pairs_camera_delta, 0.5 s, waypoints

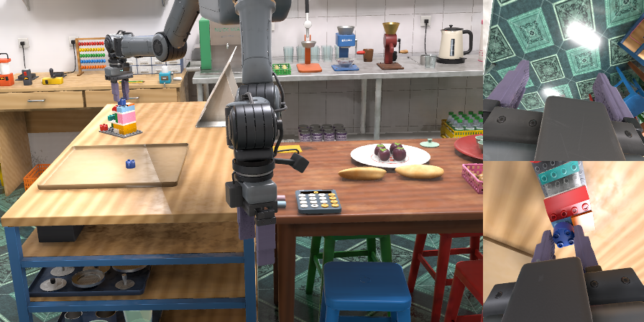R -463 -245 2457, 4 95 32, 76 -24 61, 30. L 24 142 1086, 3 95 31, -29 -29 91, 94. Base. Camera 1527, -3 -95 -31

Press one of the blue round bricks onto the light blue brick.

R: position x=+1 y=+5 z=+2 rotation rx=+0.2 ry=+0.2 rz=-0.2 grip=-30 | L: position x=+0 y=+0 z=+0 | base forward=+0 left=+0 turn_left=+0.0
